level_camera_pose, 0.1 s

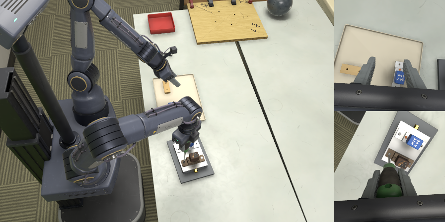R 67 1019 568, 0 100 -1, 66 1 75, 31. L 36 1050 921, 54 84 8, 26 -8 -96, 51. Base. Camera 1220, 0 82 58, 100 0 0
R517755392500600499566501575031 L509763480554584508526492404051 B500500500

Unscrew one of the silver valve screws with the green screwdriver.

R517755392500600500593500537001
